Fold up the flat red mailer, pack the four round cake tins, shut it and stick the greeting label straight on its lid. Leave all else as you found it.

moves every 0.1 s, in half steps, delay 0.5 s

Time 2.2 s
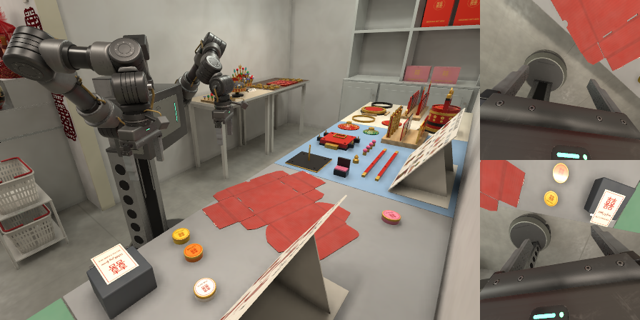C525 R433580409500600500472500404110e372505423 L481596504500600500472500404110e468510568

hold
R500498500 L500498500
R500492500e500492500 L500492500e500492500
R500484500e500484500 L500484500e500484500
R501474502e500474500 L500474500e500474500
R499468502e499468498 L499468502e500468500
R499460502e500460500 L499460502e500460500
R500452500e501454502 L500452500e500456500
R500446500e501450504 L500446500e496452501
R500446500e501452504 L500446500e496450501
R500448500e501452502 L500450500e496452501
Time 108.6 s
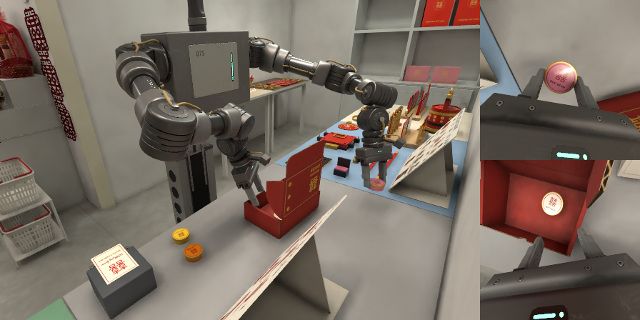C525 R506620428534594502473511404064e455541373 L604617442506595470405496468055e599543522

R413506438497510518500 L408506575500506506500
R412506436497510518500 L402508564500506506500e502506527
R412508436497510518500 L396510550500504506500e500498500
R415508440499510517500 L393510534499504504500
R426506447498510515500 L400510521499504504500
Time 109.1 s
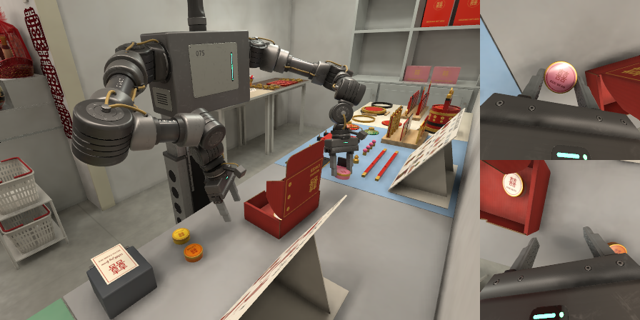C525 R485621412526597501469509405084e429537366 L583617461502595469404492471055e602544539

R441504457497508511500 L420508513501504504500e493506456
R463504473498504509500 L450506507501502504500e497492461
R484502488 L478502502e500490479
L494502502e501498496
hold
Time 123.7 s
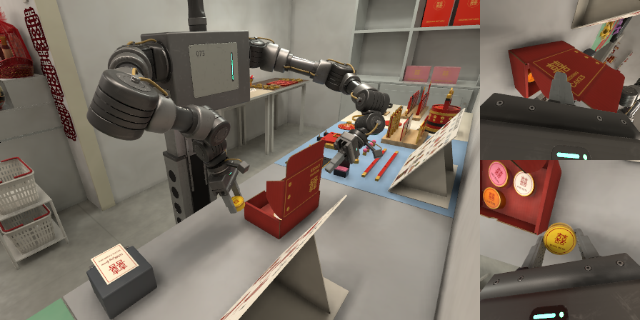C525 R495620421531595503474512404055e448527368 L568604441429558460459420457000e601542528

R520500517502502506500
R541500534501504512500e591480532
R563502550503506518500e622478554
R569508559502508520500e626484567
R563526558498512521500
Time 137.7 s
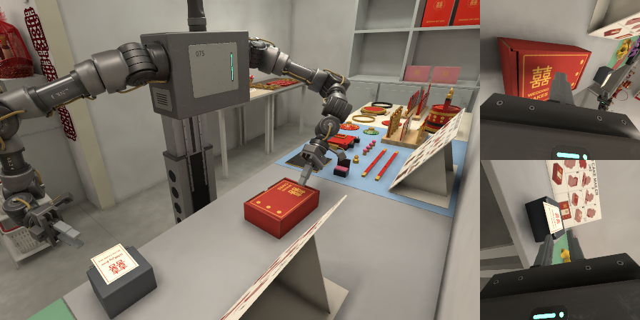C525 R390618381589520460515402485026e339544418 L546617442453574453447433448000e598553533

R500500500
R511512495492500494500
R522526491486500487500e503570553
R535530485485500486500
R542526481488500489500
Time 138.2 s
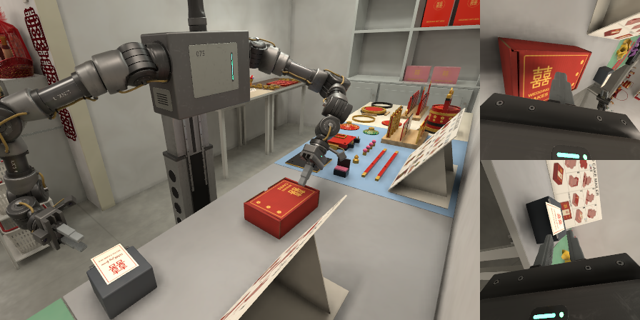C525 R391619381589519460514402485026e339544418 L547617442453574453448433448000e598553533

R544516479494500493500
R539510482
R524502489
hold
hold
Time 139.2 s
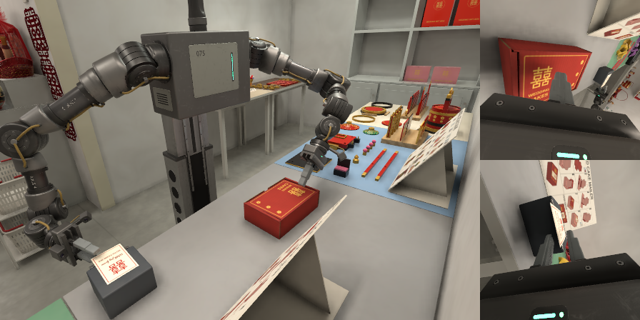C525 R403625375591507458505400495026e342559424 L547617442453574453448433448000e598553533

hold
R500500500501500502500
R499492498509500510500
R501480498521500521500
R503466497527500528500
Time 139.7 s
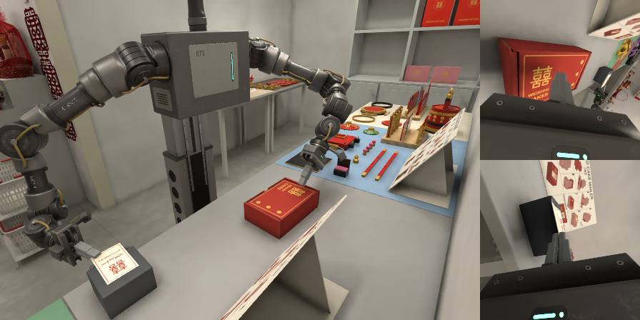C525 R403625375591506458505400495000e342559424 L547617442453574453448433448000e598553533

R505458496527500528500
R507446504518500520500e542394394
R514434513509500508500e547424413
R536434525e539448441
R564442540
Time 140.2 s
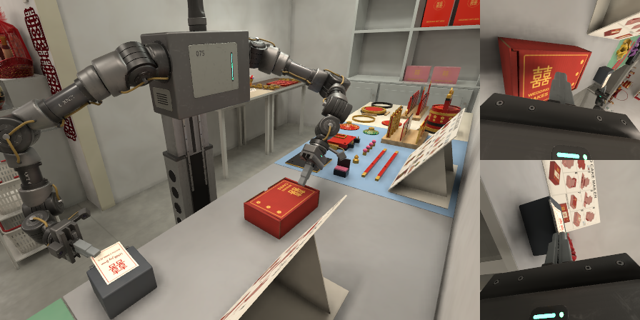C525 R403622375590518459514402486000e341544413 L547617442453574452448433448000e598553533

R586464550497500497500
R596482551
R601496552
R600500550499498498500
R600500550e486556531
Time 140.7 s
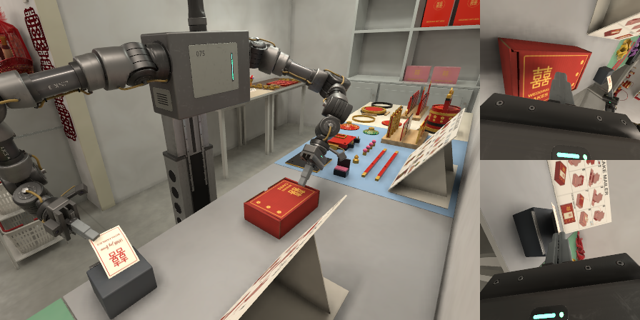C525 R408608378586533462525406476000e351525394 L547617442453574453448433448000e598553533

R602500549499498498500
R600500550498498499500
R600502550
R600502550499498498500
R603502551499498496500
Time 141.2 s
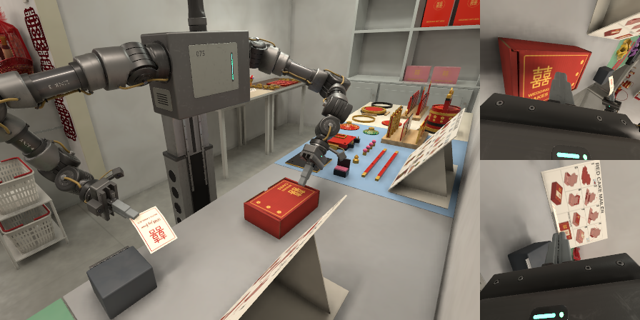C525 R432605391587531461523406477000e348532399 L547617442453574453448433448000e598553533

R603502551
R603502551
R603500551499500498500
R600502550
R602502549
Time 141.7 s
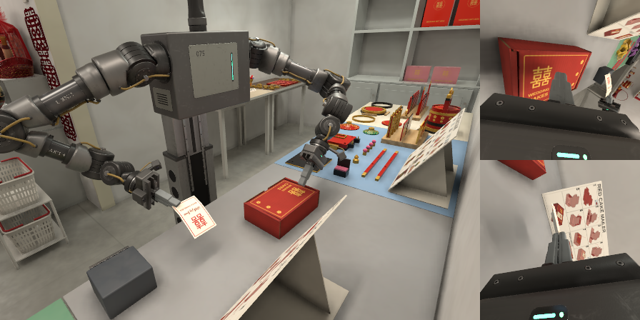C525 R457605403587530461522405478000e348556412 L547617442453574453448433448000e598553533

R602502549
R600502550498500499500e600590571
R601502552
R597506555
R594512558
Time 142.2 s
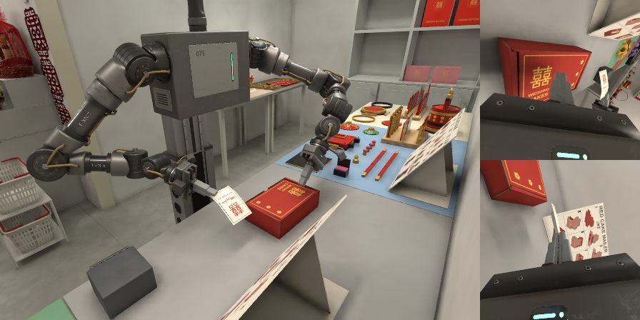C525 R482606416588528461521404479000e363586430 L547617442453574453448433448000e598553533

R578530560499500498500
R559544560
R530552543
R508548527
R497532511
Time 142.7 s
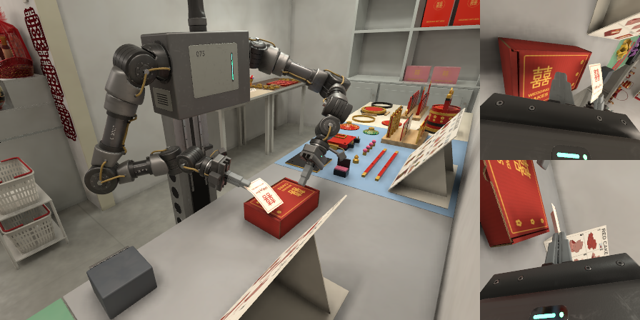C525 R507607429588527460520404480000e388605449 L547617442453574453448433448000e598553533

hold
hold
hold
R498506501498500499500 L483502484
R496512501497500497500 L463504465
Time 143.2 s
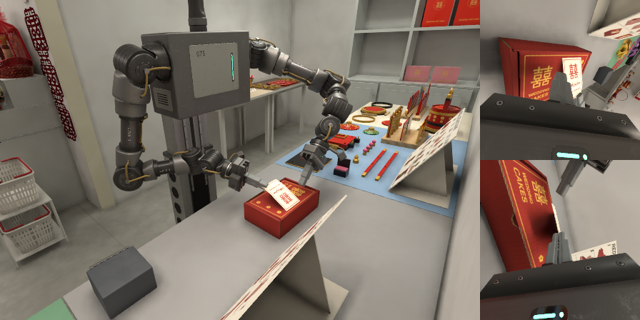C525 R518617440588526460519404481000e395608458 L547617442453574452448433448000e598553533

R497516503496500495500 L445504449e479512442
R496516501494500495500 L440508445e474512435
R497514503494500495500 L450518457
R497514505495500497500 L467526472
R499508504 L483528486
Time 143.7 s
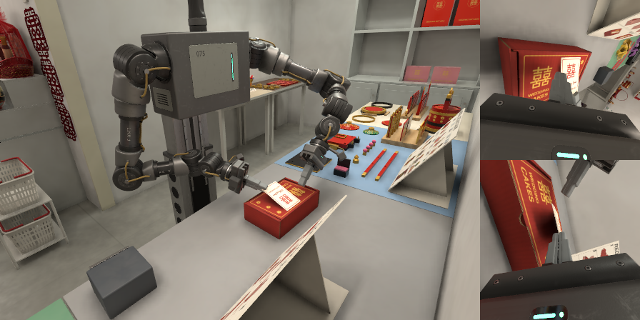C525 R517619440588525460519404482000e394608458 L545617440452574452448433448000e597554529

R499504502499500498500 L494526495
L500522500
R500500500500500500514 L500518500
R500496500 L500510500
R500494500
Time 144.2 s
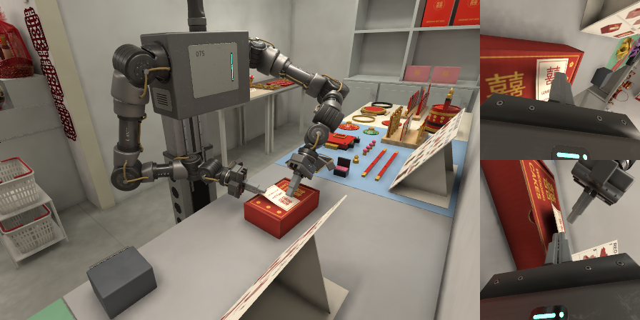C525 R517622441589520459515402485000e394607458 L533621429453574453448433447000e591559518

R493494504
R485494506 L498504501
R467492514 L498496501
R449486519 L493486506
R432478522 L476484524
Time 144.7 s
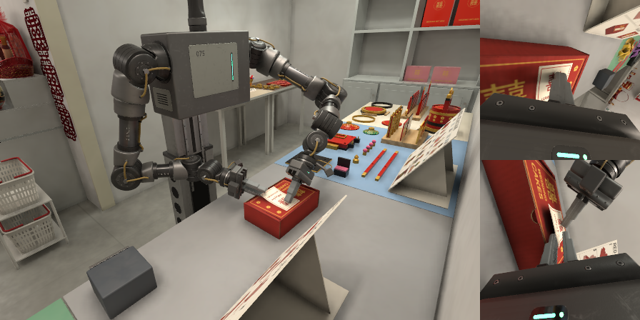C525 R516622441589520459515402485014e393607458 L533625429453574452448433448000e590560518

R419470522500500500540e427468499 L462494540
R419464516499500498540e425464493 L465510535
R423462508499500498540 L479520521
R439468499500500500536 L492518507
R458474498 L499506502
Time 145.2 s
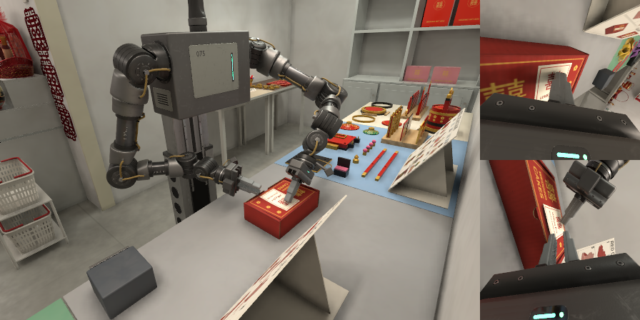C525 R509620444589520459515402485014e384604460 L532623430453574452448433448000e591560519

R479486498 L499494502
L494484508
L478484523e506494507
L463494538e502504514
L465512535
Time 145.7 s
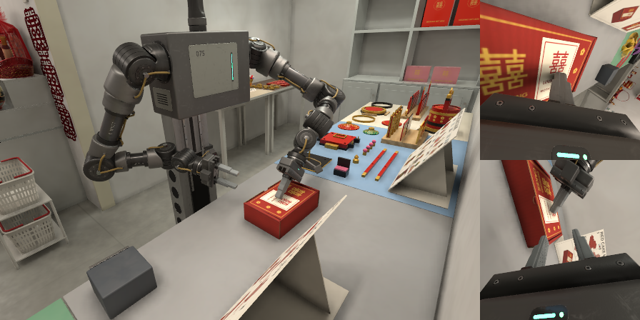C525 R490612447589520459515402485054e368595458 L526625436453574452448433448000e590563522

L479520521
L494516508
L501504502
L505476503501500498500
L511450507505500496500
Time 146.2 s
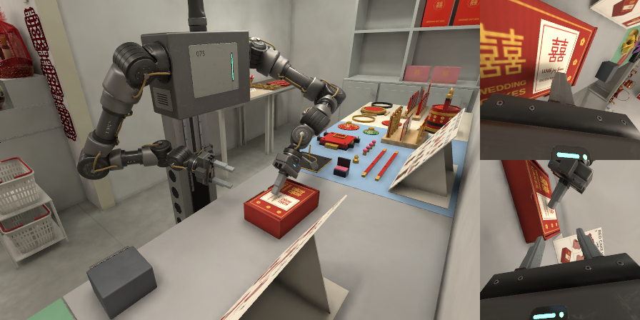C525 R489610446589520459515402485060e367595458 L521623441453574453448433448000e590564524

L529430521507500494500
L548432536508502491540
L569446549508502491540
L580466558510500493540e541436555
L588474564510500493540
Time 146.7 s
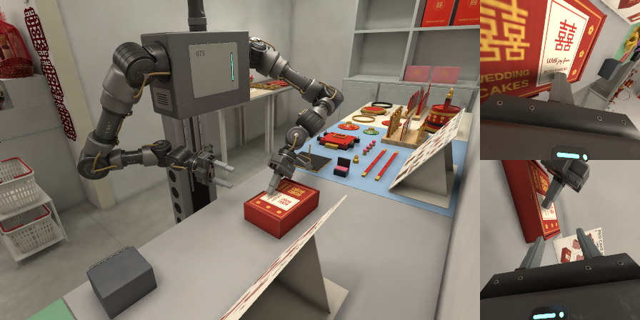C525 R489610446589520459515402485060e367595458 L520623443453575453447434447000e591562524

L585476562510500491535
L583478561508500491500
L579480556508500491500
L566484547507500494500
L548486534505500496500
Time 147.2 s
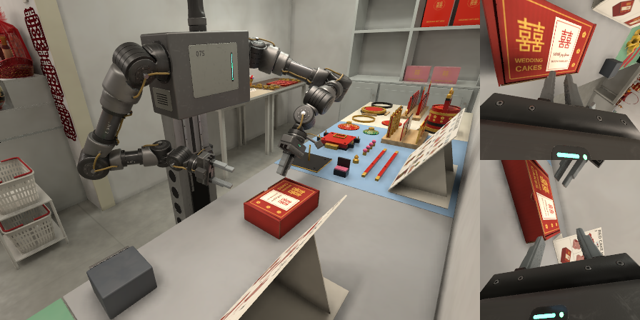C525 R489610446589520459515402485060e367595458 L535610454458581458443441443032e601547534

L525494520
hold
hold
L499500498
hold
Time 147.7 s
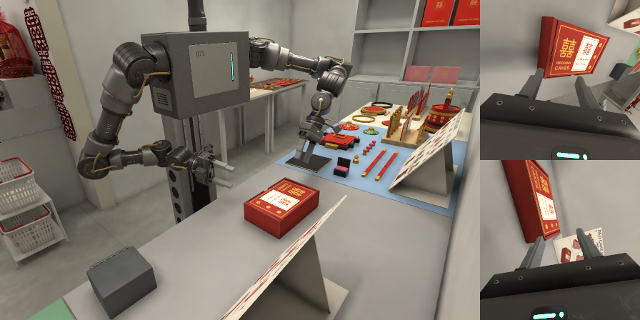C525 R489610446589520459515402485060e367595458 L554605468464586463439448439060e605537549

hold
hold
hold
hold
hold
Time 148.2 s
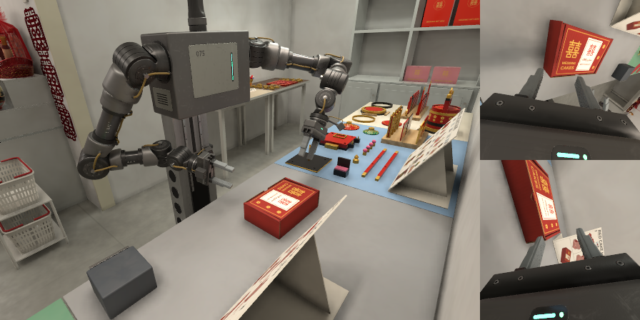C525 R489610446589520459515402485060e367595458 L556604469464586464439449439060e605537550

hold
hold
hold
hold
hold
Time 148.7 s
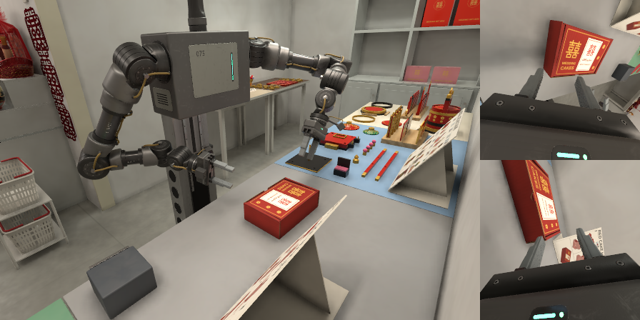C525 R489610446589520459515402485060e367595458 L556604469464586464439449439060e605537550

hold
hold
hold
hold
hold
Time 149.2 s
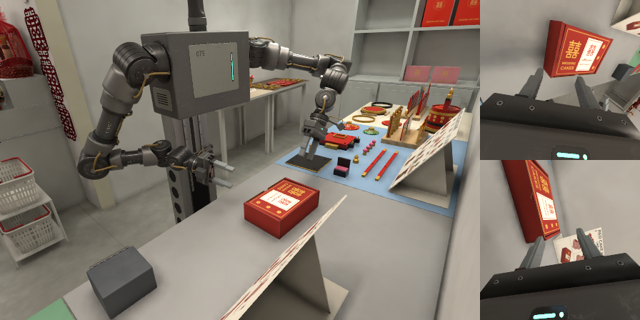C525 R489610446589520459515402485060e367595458 L556604469464586464439449439060e605537550

done
